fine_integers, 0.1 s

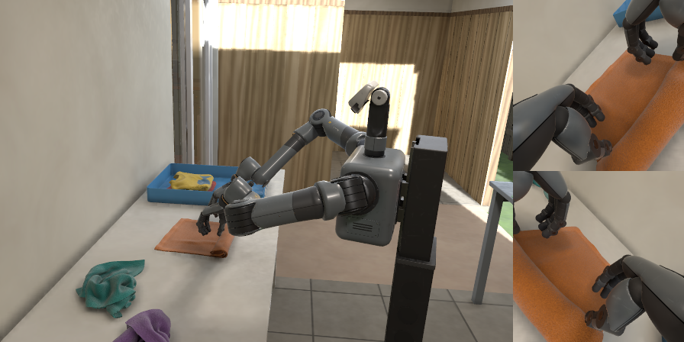R 649 -156 878, 3 1 -100, 87 49 4, 31, tips 17 23 123, 26 71 125, 6 71 125, -15 71 121. L 605 9 877, 2 1 -100, -100 3 -2, 31, tips 17 -23 124, 26 -71 124, 6 -71 125, -15 -71 121. Base. Camera -96 1387 1605, 34 -89 -30, -93 -37 3
64878,-15568,87848,15710,26950,460,3150,1703,2300,12341,2571,7095,12464,560,7106,12456,-1471,7086,12145,60491,881,87671,-21720,22381,-171,3130,1658,-2298,12355,2569,-7067,12445,560,-7089,12481,-1473,-7110,12129,0,0,0

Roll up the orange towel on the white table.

63143,-15970,87930,15535,26653,890,3334,1648,2159,12339,2569,7179,12464,560,7189,12455,-1471,7233,12145,58791,493,87773,-21433,22065,-488,3354,1662,-2135,12356,2567,-7146,12445,560,-7133,12479,-1471,-7187,12128,3,0,1
